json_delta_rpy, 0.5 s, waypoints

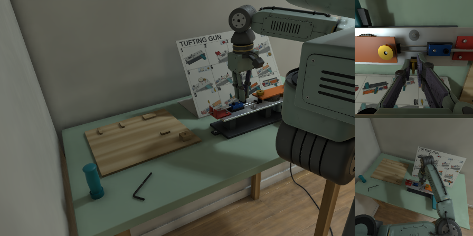R 620 -255 102, 0 -4 -100, 17 98 -4, 13. Base. Camera 58 382 457, 75 -48 -46, -58 -81 -9

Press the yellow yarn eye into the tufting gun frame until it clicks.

{"arm": {"position": {"x": 0.3, "y": 0.2, "z": -16.0}, "rotation": {"roll": 0.0, "pitch": 0.1, "yaw": 0.0}, "grip": 0.00}, "base": {"forward": -0.1, "left": 0.0, "turn_left": 0.0}}
